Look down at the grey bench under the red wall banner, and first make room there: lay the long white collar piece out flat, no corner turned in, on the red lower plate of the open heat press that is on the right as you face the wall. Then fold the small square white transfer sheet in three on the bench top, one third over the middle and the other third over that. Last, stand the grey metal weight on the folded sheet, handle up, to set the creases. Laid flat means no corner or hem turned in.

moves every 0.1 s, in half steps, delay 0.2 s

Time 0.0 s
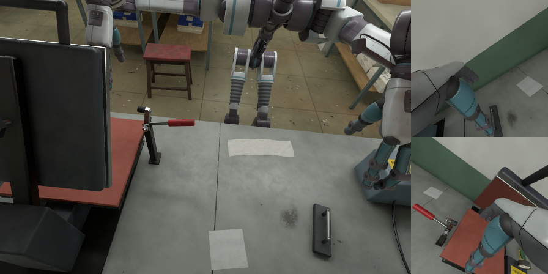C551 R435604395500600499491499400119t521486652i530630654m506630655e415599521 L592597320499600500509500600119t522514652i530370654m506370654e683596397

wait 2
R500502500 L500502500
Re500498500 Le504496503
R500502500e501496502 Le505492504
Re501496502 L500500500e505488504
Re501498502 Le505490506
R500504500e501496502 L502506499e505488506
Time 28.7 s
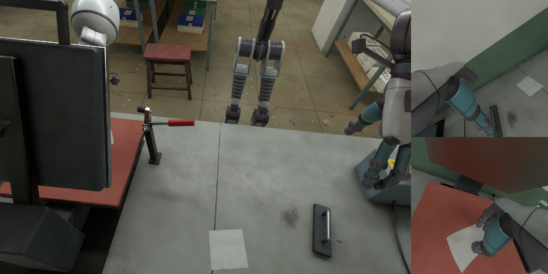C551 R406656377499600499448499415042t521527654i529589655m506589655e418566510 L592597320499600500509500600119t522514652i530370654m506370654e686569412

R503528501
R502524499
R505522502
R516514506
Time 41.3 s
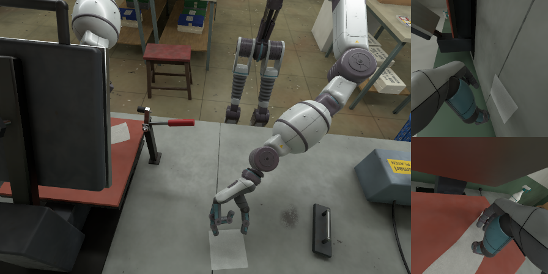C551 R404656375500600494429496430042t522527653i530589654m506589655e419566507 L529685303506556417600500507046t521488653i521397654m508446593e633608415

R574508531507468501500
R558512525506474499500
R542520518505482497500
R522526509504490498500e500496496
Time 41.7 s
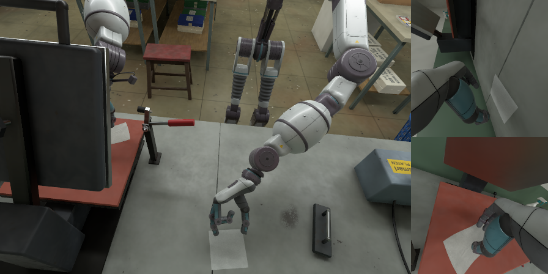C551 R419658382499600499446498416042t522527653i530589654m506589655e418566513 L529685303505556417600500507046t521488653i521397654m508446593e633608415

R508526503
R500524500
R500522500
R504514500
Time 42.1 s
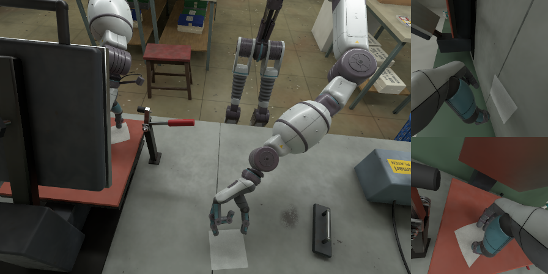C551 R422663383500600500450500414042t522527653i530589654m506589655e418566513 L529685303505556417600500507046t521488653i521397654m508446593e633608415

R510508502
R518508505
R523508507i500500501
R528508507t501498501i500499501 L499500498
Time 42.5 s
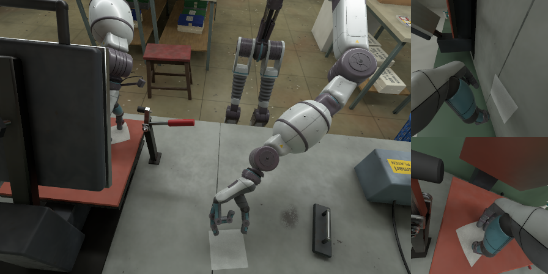C551 R423664384500600500450500414042t521528653i530590654m506590654e418566512 L529685304505556417600500507046t521488653i521397654m508446593e633608415

R528508507
R524508504
R515508504i500495500
R510508502i501495499
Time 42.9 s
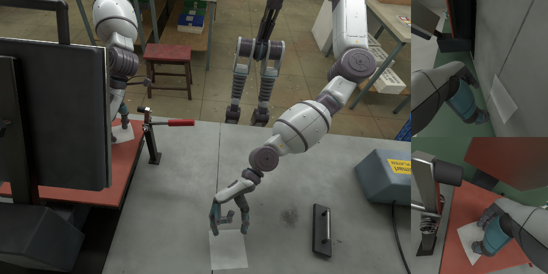C551 R427664385500600499449499414043t521527653i529592655m506590655e418566513 L529685304505556417600500507046t521488653i521397654m508446593e633608415

Ri501494499
Rt501499500
Ri500496499
Rt502498500
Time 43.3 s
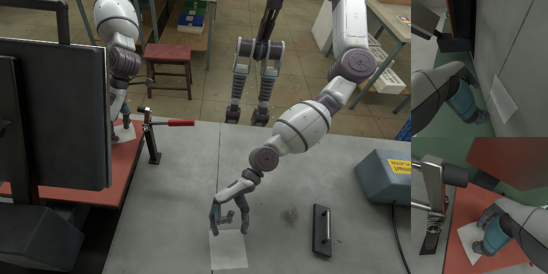C551 R428664385500600500450500414041t520528653i530589655m506589655e418566513 L529685303505556417600500507046t521488653i521397654m508446593e633608415

Rt502498500
R503504501t502497500
R503488501i500502501
R504470503i500503501
R504456518505498497500t500501500
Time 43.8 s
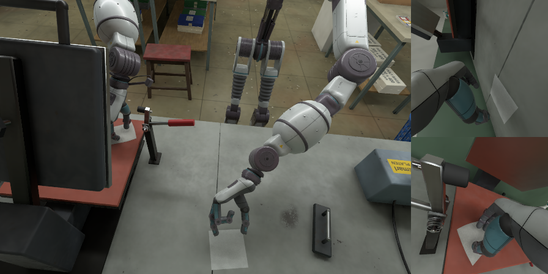C551 R428664385500600500450500414041t521527653i530586654m506590654e418566513 L529685303505556417600500507046t521488653i521397654m508446593e633608415

R506456541511496495500t499501500
R514468571519494489500
R519482593526490485500
R534494599527484487500
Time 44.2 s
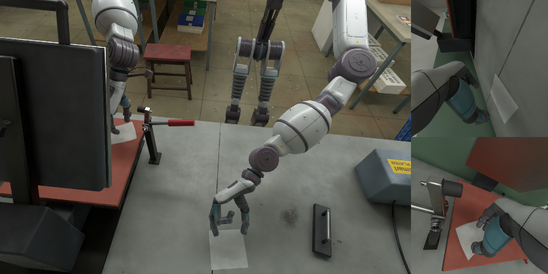C551 R430656391502600505452505413043t522526653i530589655m506589655e417563520 L529685303505556417600500507046t521488653i521397654m508446593e633608415

R548500592525478488500
R568514569518470491500
R583524545511464495500
R593532529505460497500
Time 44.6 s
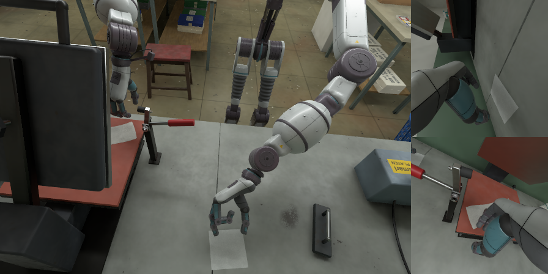C551 R438654411509597523464524410043t521526653i530589655m506589655e416561530 L529685303506556417600500507046t521488653i521397654m508446593e633608415

R594532522502460499500
R595530519500462500500
R597528518497462499500
R602524514496462500500e502506468
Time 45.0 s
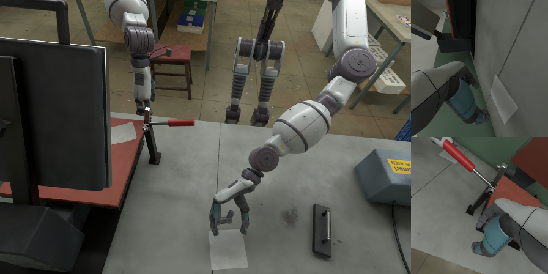C551 R455660417503596527488527405043t521526653i530589655m506589655e416562529 L529685303505556417600500507046t521488653i521397654m508446593e633608415

R605522512495462503500
R608518509491462504500
R611520510490462502500
R610516508488462503500
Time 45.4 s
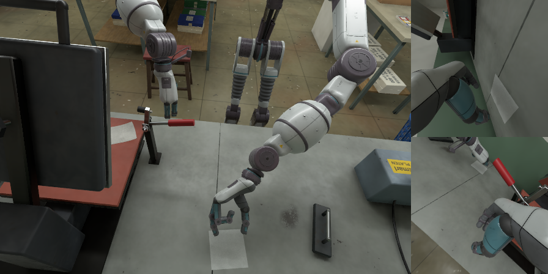C551 R478665420492597523518524404043t521526653i530589655m506589655e417565520 L529684303505556417600500507046t521488653i521397654m508446593e632608415

R608514509489462505500e510520442
R606516509491464504500e512520437
R600514506490466502500e517522437
R581510504492472502500
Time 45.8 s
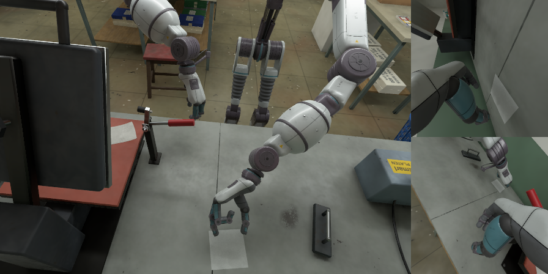C551 R498668421485598513540518410043t521526653i530589655m506589655e418568511 L529685303505556417600500507046t521488653i521397654m508446593e633608415

R557506504494480501500
R529506504
R510502502
hold
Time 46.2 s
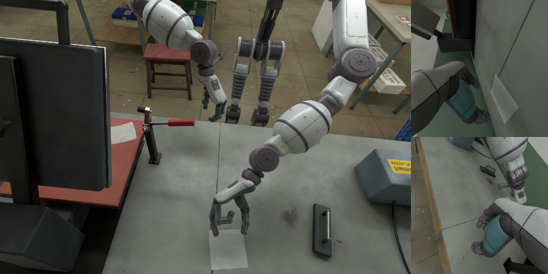C551 R516671422480598503558514419043t521526653i530589655m506589655e421573500 L529685303505556417600500507046t521488653i521397654m508446593e633608415

hold
R500500500500498500500i500501500
Rt500496501i499506501m500495497
R498500501500500500500t500484502i497519502m501479484
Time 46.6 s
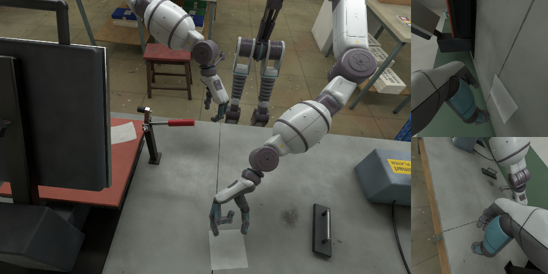C551 R517671422481598503558514420043t521526653i530589655m506589655e421573500 L529685303506556417600500507046t521488653i521397654m508446593e633608415

Rt500475502i494531500m502468463
Rt500467498i493531497m502472452
Rt500475497i495518497m502487463
Ri497509497m501497477
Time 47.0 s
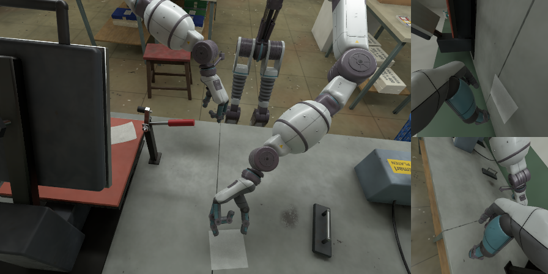C551 R517671422481598503558514420062t521506656i525615656m507561626e421573500 L529685303505556417600500507046t521488653i521397654m508446593e633608415

hold
Rm500500494
Rt500507502i500498501 L500502500
R505502502498496501500t500511502i500495501 L499516494
